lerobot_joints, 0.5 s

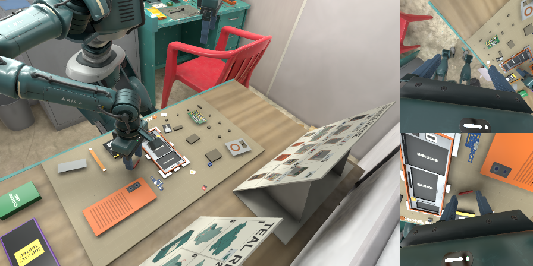R joints 58 96 -76 116 85 -73 25, 316 -452 31, 0 1 -100, -7 -100 -1, 43. L joints 111 6 -86 83 -70 98 -101, 414 -48 273, 0 0 -100, 0 -100 0, 110. Torso joints 405. Base. Camera 543 -834 614, -9 69 -72, 96 25 12
{"right_j1.pos": 58.1, "right_j2.pos": 95.6, "right_j3.pos": -76.0, "right_j4.pos": 115.8, "right_j5.pos": 85.3, "right_j6.pos": -72.6, "right_j7.pos": 25.2, "right_grip.pos": 39, "left_j1.pos": 111.0, "left_j2.pos": 5.7, "left_j3.pos": -86.4, "left_j4.pos": 82.6, "left_j5.pos": -69.8, "left_j6.pos": 98.0, "left_j7.pos": -100.9, "left_grip.pos": 100, "t1.pos": 404.9, "forward.pos": 0.0, "left.pos": 0.0, "turn_left.pos": 0.0}

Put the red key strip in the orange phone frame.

{"right_j1.pos": 57.5, "right_j2.pos": 95.4, "right_j3.pos": -76.6, "right_j4.pos": 115.7, "right_j5.pos": 84.7, "right_j6.pos": -71.6, "right_j7.pos": 25.2, "right_grip.pos": 39, "left_j1.pos": 111.0, "left_j2.pos": 5.6, "left_j3.pos": -86.4, "left_j4.pos": 82.6, "left_j5.pos": -69.8, "left_j6.pos": 98.0, "left_j7.pos": -100.9, "left_grip.pos": 100, "t1.pos": 404.9, "forward.pos": 0.0, "left.pos": 0.0, "turn_left.pos": 0.0}
